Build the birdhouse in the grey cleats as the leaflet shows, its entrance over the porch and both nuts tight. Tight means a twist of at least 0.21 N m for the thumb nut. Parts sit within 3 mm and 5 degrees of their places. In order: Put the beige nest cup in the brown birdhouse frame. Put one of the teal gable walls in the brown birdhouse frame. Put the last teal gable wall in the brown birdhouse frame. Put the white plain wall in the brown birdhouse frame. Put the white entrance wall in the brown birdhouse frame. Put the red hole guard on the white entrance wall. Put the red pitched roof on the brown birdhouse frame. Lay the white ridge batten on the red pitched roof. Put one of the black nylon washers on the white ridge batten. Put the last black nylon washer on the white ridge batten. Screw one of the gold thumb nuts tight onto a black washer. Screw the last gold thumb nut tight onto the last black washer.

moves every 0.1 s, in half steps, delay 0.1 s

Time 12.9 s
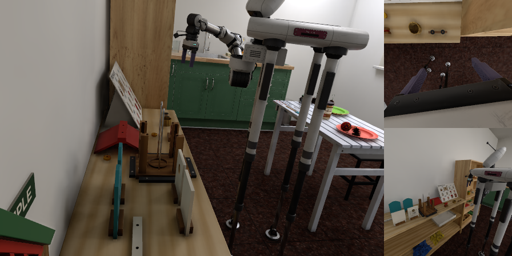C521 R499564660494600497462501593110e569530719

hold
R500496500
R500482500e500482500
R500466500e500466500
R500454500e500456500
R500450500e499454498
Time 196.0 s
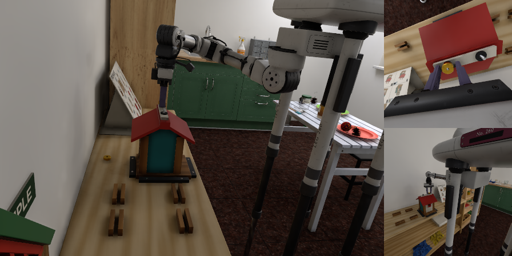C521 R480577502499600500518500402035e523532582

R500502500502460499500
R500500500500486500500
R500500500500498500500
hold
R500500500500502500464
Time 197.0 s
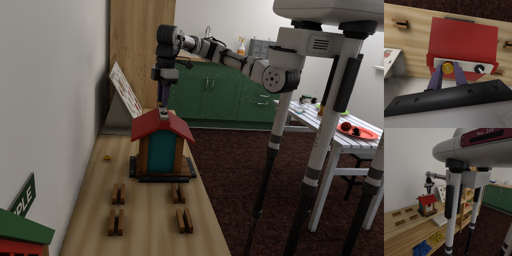C521 R480577502500600500550500413026e522534582

R500500500499594498500
R500500500499614498500
R500500500499618498500
R502500499499618498500
R502500499499618498500
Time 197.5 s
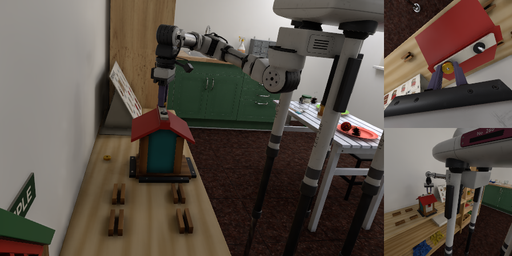C521 R480577502500600500461500408026e524527581

R502502499499618498500
R502502499499618498500
R502502499499618498500
R502502499499618498500
R502502499499618498500
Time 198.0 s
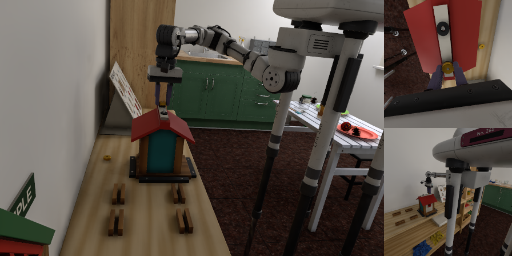C521 R480577502500600500401500483026e526520581

R502502499499618498500e503486498
R502502499499618498500e501500502
R502502499499618498500e500500500
R502502499499618498500e498506501
R502502499497620499500
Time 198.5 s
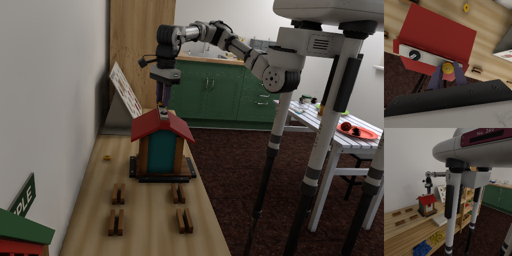C521 R480577502499600501450499587026e527515580

R502502499497620499500e501502502
R502502499496620498500e498508501
R501502497496620498500e498508501
R501502497499616498500e497510502
R499502498499600498500
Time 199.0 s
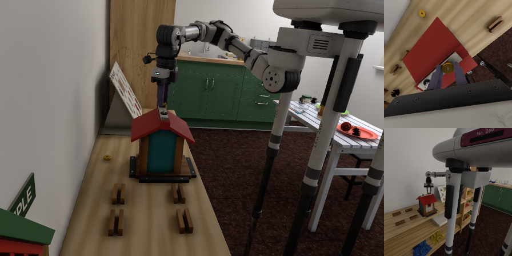C521 R480577502500600500546500589027e527515580

R498502501500578500500
R498502501500546500500
R500500500
hold
hold
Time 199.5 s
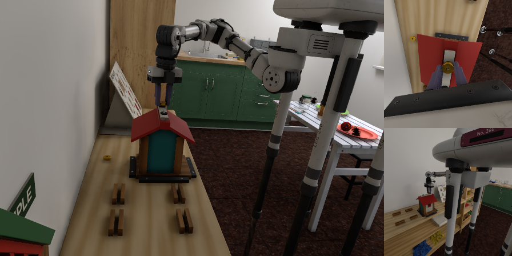C521 R480578502500600500587500549027e528513580

R500500500500530500500e492526507
R500500500500556500500
R500500500500542500500e499506503
hold
hold
